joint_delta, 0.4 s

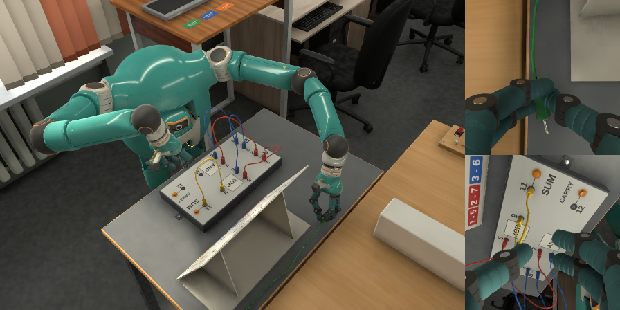R joints 121 61 -70 93 -55 93 19, 452 -81 264, -16 27 -95, -70 -70 -9, 17, tips 0 -18 145, 12 17 147, -12 16 146. L joints 96 64 -78 62 -70 59 -149, 690 283 57, 32 -32 -89, -92 -31 -22, 0, tips 0 8 144, 12 1 143, -12 -13 147. Torso joints 434. Base. Camera 1269 -250 1109, -65 27 -71, 43 90 -5

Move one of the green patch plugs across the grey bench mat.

R500500500499500501500499t500500500i500500500m500500500 L492662479639510476576500t500490496i500500500m500516493 B500500500
